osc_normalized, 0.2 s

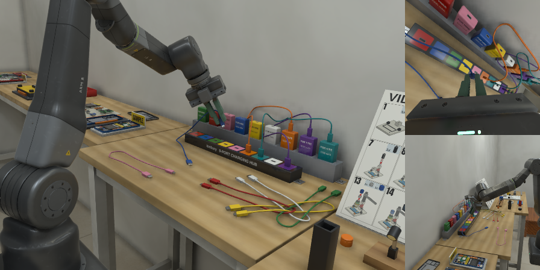R 619 54 118, 41 -26 -87, 54 -70 47, 11. Base. Camera -130 -672 385, 65 70 -29, 74 -67 4

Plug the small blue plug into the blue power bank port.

[0.140, 0.018, 0.068, 0.242, -0.199, -0.187, 1.00, 0.000, 0.000, 0.000]
